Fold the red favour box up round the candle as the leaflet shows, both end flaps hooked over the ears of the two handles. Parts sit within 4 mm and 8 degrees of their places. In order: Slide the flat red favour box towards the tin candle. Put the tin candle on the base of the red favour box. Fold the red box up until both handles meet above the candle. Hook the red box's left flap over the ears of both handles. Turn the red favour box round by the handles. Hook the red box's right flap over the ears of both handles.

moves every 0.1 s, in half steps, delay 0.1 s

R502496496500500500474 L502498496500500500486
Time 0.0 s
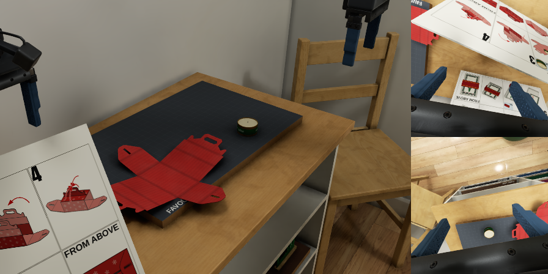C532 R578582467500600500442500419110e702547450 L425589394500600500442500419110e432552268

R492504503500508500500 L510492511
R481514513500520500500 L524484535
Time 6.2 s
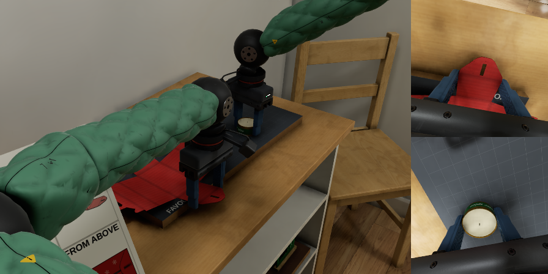C532 R529648504500600500429500571051e630525462 L502647435499600500437499423070e449573321

R502492496
R502476496502504501500
R501458498502508501500 L503496499
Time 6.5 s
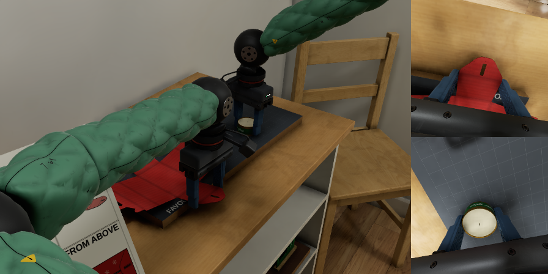C532 R529646504500600500430500571051e630524461 L502647435499600500437499423070e449573322

R499448497500518500500 L513496510500494500500
R501450498500526500500e497502501 L526496529500484500500
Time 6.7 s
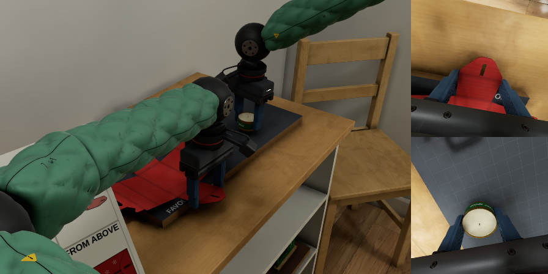C532 R529641504500600500434500575051e631521460 L503647436499600500438499422070e450573323

R502456501500534500500e506512507 L546498558500472500500
R503466503500536500500e499510506 L563498581502464501500
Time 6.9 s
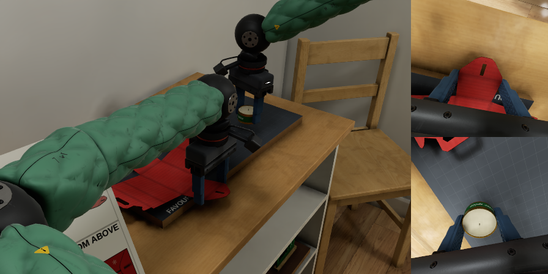C532 R529637504500600500443500582051e634521460 L507647441500600499445499416070e454574329

R501472503500538500500 L569496590502460501500
R500474500500538500500 L562496587502460501500e582514587
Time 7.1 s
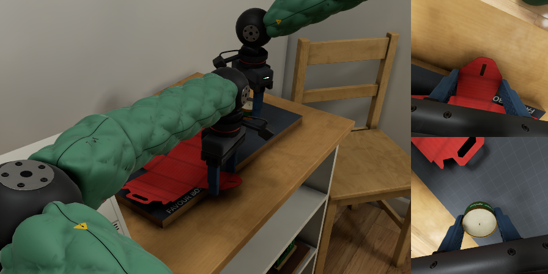C532 R529635505500600500455500589051e634520459 L514647451499600499458499409070e462574337

R499474497500538500500e488506503 L548496570501466498500
R501476498500538500500e499520513 L533494548503476499525
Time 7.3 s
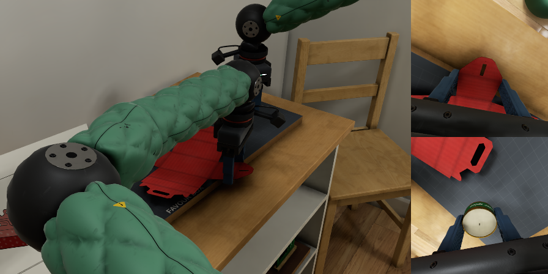C532 R529632505500600500468500595051e634518458 L520647459500600499470499405070e469574345

R502480501500538500500e495518511 L518496523502488501500
R501482503500536500500 L506494507
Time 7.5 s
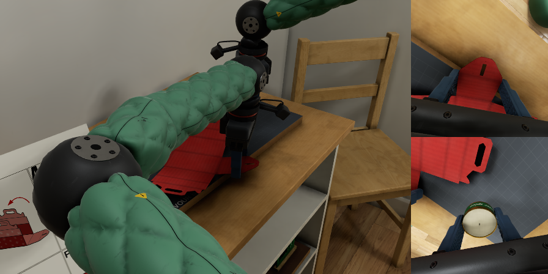C532 R529631505500600500482500598051e635519459 L522647463500600500475499403073e472575347

R500484500500530500500 L499480497
R498486495502526501500 L496458494503500499500
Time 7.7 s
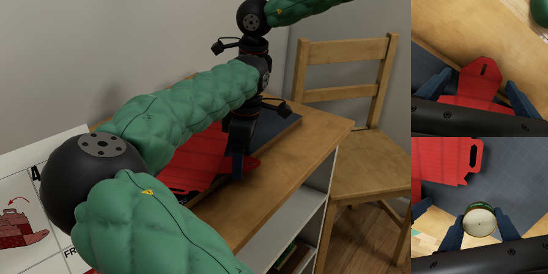C532 R529629506500600500495500600051e634518458 L522645463500600500475500403095e472574347

R488492482502524501500e479512508 L483430484510500498500
R473496464500526500500e477526518 L466412469517500497506
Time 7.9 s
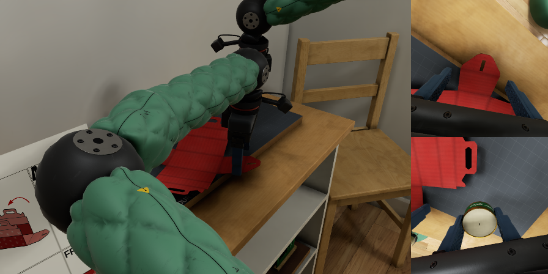C532 R528629504500600500504500600051e634517457 L520637461500600504475504403101e469571345

R451498443500532500500e466534522 L444424449522500495500
R434498427500542500500e454530519 L427442434526500492500
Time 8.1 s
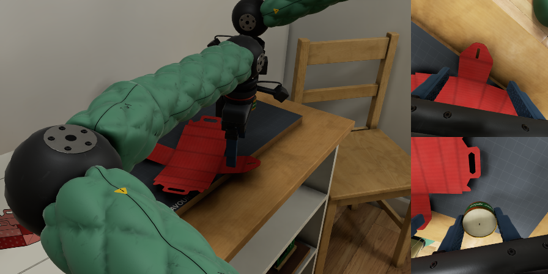C532 R524629499500600500513500599051e632519459 L515631457502599510475510404101e462567336

R430500420500546500500e443524514 L418460428526500492500
R429500418500548500500e441526515 L413460426528500491500
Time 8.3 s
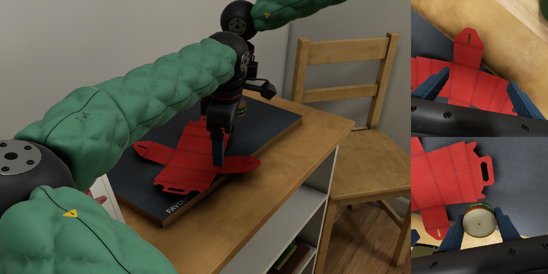C532 R516629491500600500530500595051e628520459 L507627450505598520476520405101e452566324

R430500421499548502500e441530515 L419464426528500491500
R433506420499548502500e435532513 L421464427527498493500
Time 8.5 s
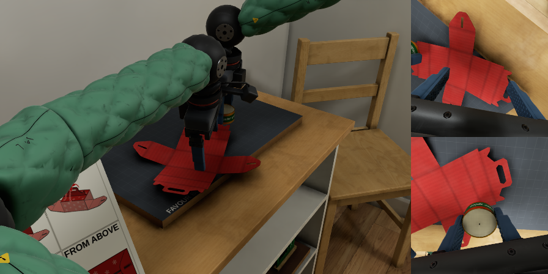C532 R509630483500600501545500589051e624522460 L498624443508595530477531408101e443568310

R435526425499546502500e431542517 L435468440522500495500
R444542435500540500500e424538512 L452476455515500496500
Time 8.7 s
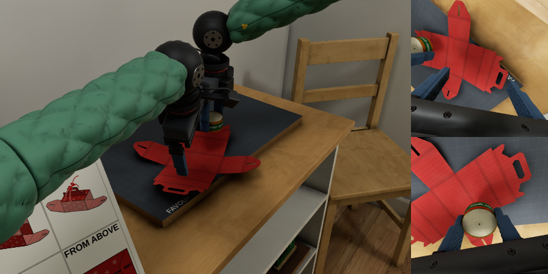C532 R501633474500600501563500578051e618524461 L489620435510591539478541411101e437569298

R463548459500526500500 L477488479508500497500
R482544477499516502500
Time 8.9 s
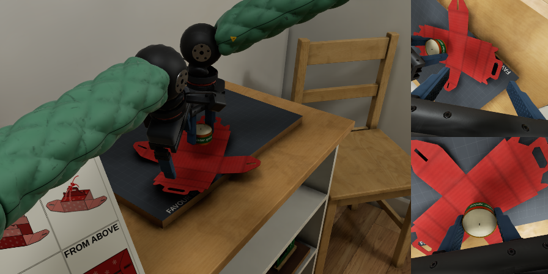C532 R497638470500600501568499573051e612526461 L487619433511590541478543412101e435570293

R495524491
L503496497
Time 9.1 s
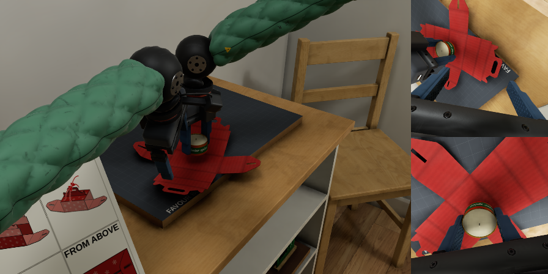C532 R497641470499600500570500571051e610527461 L487619434511590541478543412101e435570293

hold
R500494496
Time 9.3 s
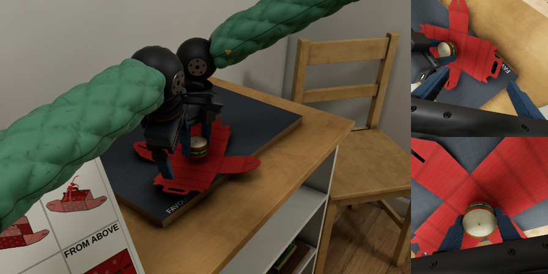C532 R497641470499600500570501571051e610527461 L488619433511590541478543412101e435570293

hold
hold
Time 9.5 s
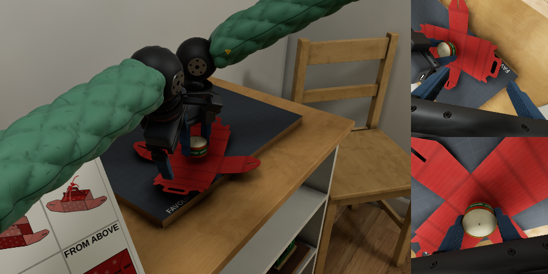C532 R496641469499600500570500571051e610527461 L487619433511590541478543412101e435570293

hold
hold
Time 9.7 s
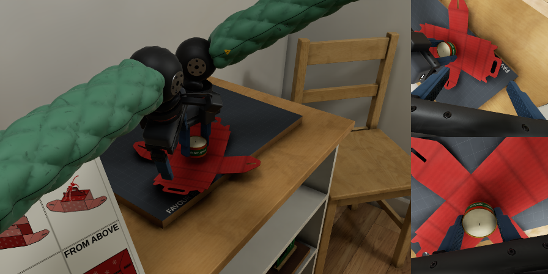C532 R496641469499600500570500571051e610527461 L487619433511590541478543412101e435570293

L501496498
hold
hold
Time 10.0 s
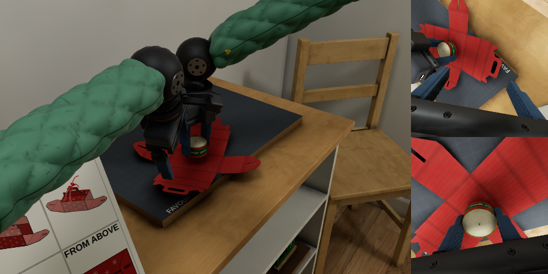C532 R496641469499600500570500571051e610527461 L487619433511590541478543412101e435570293

hold
R502514496
R500528496
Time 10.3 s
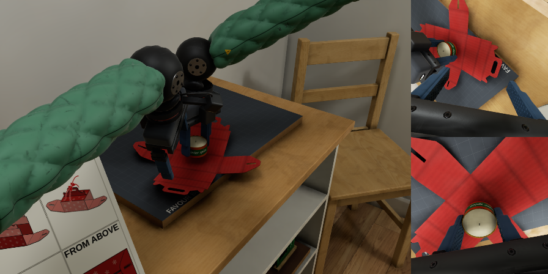C532 R496641469499600500570500571051e610527461 L487619433511590541478543412101e435570293

R500530496
R501518498500500500519
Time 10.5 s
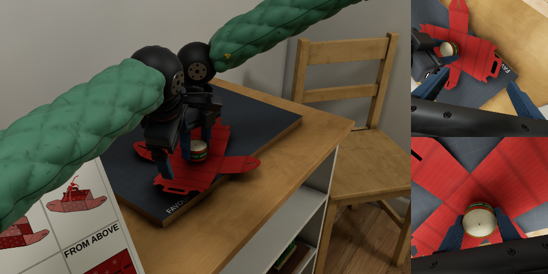C532 R496645469499600500570500571051e608528462 L487619433511590541478543412101e435570293

R503508499
hold
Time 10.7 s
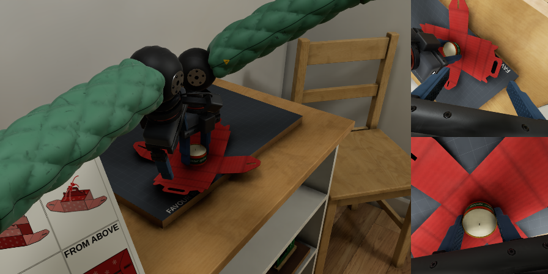C532 R496647469499600500570501571065e608529462 L487619433511590541478543412101e435570293

hold
R500492496 L501498498
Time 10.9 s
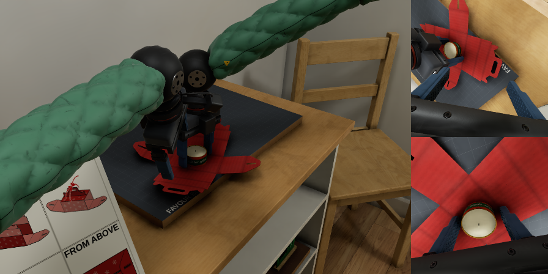C532 R497648469499600500570501571070e608529462 L487619433511590541478543412101e435570293

R499466497 L502504501
R501436503500504500500e505494498 L502510505
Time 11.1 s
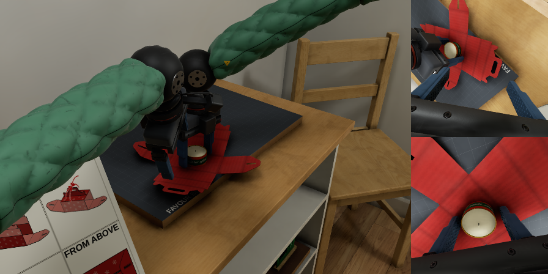C532 R497647469499600500570501571070e608528462 L487619434511590541478543412101e435571294

R507420527493518501500e524502506 L503514508
R518424558481536503464 L505518509
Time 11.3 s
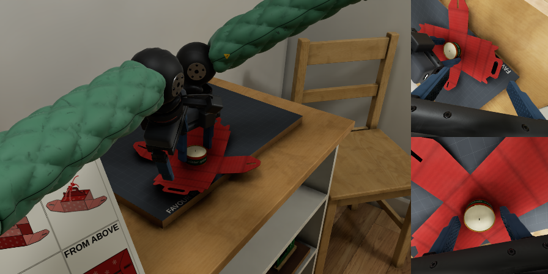C532 R497639470499600499572501570070e612527462 L487621434511590541478543412101e435572295

R524452588471554500500 L504522511499500502500
R528480604466564498500 L504524511
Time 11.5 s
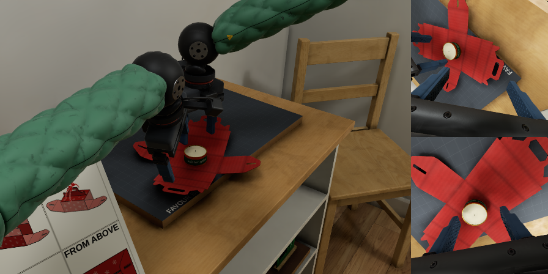C532 R499632478497600491582507557070e617529464 L488623436511591541478543412101e435573296

R527494611465566495500e499564530 L500524509
R529496612463568490500e487568529 L500524504
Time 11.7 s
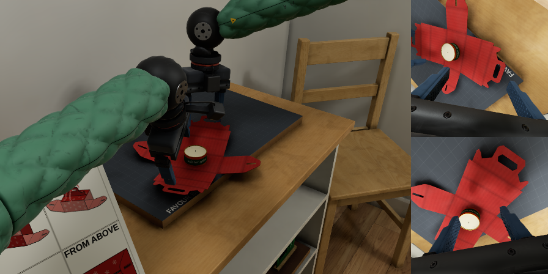C532 R502631490495598479593512535070e619535467 L488626437510591541478542412101e436574297

R529502607460568486500e469568525 L501522503
R527512600460566482500e454574523 L502522501
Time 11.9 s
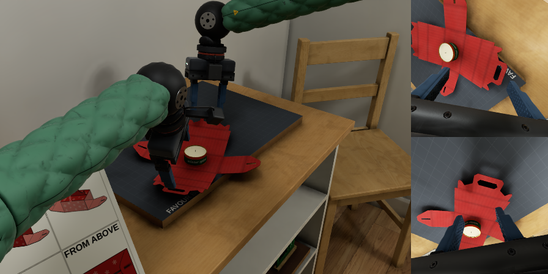C532 R504631501493594467599511509035e619540469 L488629438510591541478542412101e436576298

R519530565470550484500 L502518501
R509540528481532489500 L501512498
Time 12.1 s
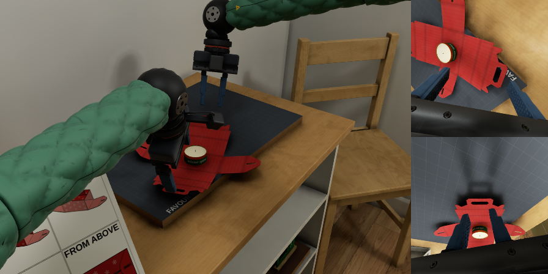C532 R507634511490589456599504486034e616546471 L488632438510591541478542412101e436577298

R503528503492516494500
hold
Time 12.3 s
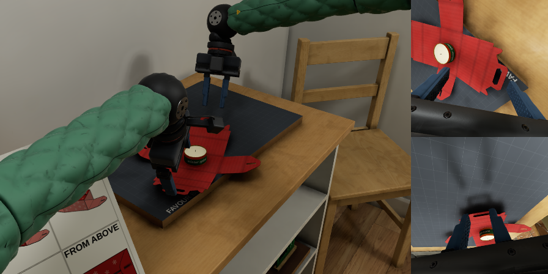C532 R508639514488587452597500476034e615549472 L488633438510591541478542412101e436578298

R500494496500500500500
hold
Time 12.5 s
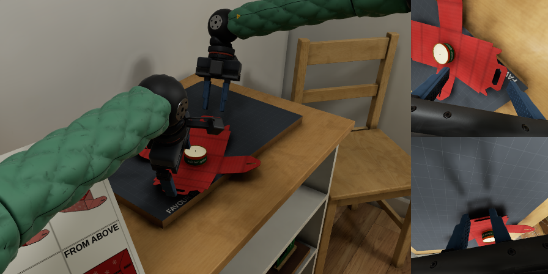C532 R507639513488587452597500475034e615549472 L488633438510591541478542412101e436577298

R501498498
hold
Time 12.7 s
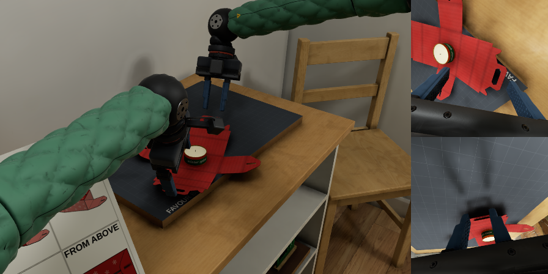C532 R507639513488587451597500475034e615549472 L488633438510591541478542412101e436578298

L501498498
hold
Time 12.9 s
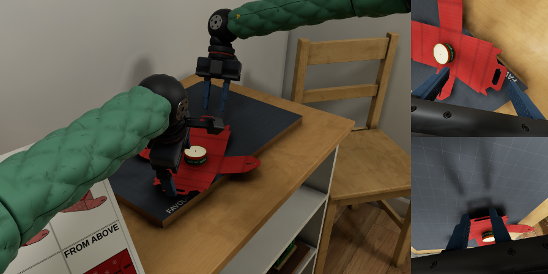C532 R507639513488587451597500475034e615549472 L488633438510591541478542412101e436578298

R501494494
hold
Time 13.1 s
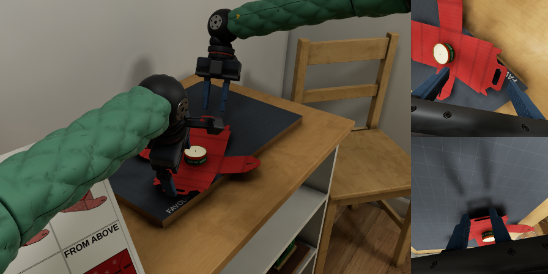C532 R507639513488587451597500476034e615549472 L488633438510591541478542412101e436578298

hold
hold
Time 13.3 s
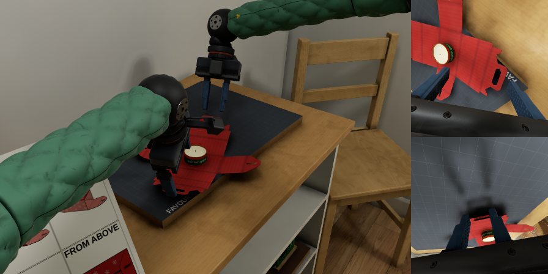C532 R507639513488587451597500476034e615549472 L488633438510591541478542412101e436578298

R502524496 L503526503e505522518
R501546492 L506550511e508532526
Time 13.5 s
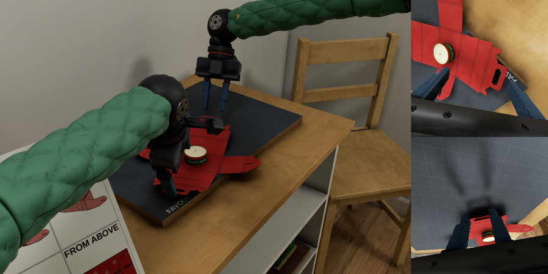C532 R507640513488587451597500476034e614549472 L489635439510591541478542412101e436578299

R497542481 L509546519
R493512471 L509516524
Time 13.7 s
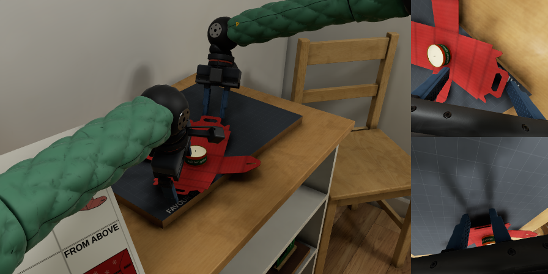C532 R507646512488586451597499476034e614552472 L489641441510591541478542412101e437581301

R494474469 L506476520503500499500
R497450472 L506452516504500500500
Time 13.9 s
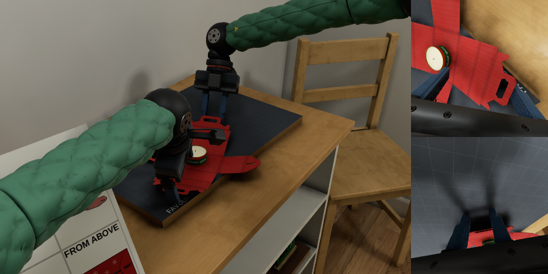C532 R506644508488587451597500475034e615550472 L490639444511590541478543412101e438581303

R494438469495500502500 L508438521507500499500
R490440458485500504500 L509434533508500497500e516488529
